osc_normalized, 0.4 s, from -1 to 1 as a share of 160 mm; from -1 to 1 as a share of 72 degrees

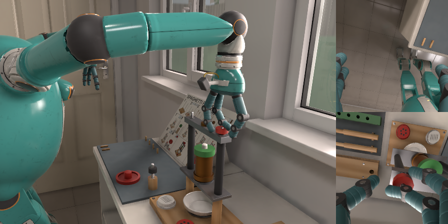R 373 -643 306, -1 -1 -100, -1 100 -1, 25, tips 0 -27 145, 12 32 146, -12 -3 135. L 356 233 288, 0 0 -100, 0 -100 0, 126, tips 0 75 145, 12 -74 147, -12 -74 147. Base. Camera -100 -1084 521, 55 79 -27, 82 -57 1

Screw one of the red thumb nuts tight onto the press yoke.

[0.004, 0.001, 0.001, 0.000, -0.004, 0.282, 0.10, 0.000, 0.000, 0.000, 0.000, -0.035, 0.001, 0.000, 0.124, -0.018, 0.000, 0.000, 0.000, 0.000, 0.000, 0.000, -1.00, 0.000, 0.000, 0.000, 0.000, 0.000, 0.000, 0.000, 0.000, 0.000, 0.000, 0.000, 0.000]
